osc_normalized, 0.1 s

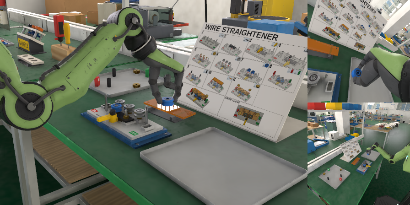R 568 -293 124, 0 -5 -100, 92 -39 2, 14, tips 15 27 124, 15 68 125, 6 45 63, -10 43 56. Base. Camera 9 -904 423, 60 72 -35, 77 -64 1

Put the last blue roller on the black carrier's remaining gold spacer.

[-0.048, 0.129, 0.004, 0.020, 0.011, 0.085, 0.99, 0.000, 0.000, 0.000, 0.000, 0.000, 0.000, 0.000, 0.000, 0.000, 0.000, 0.000, 0.000, 0.000, 0.000, 0.000]
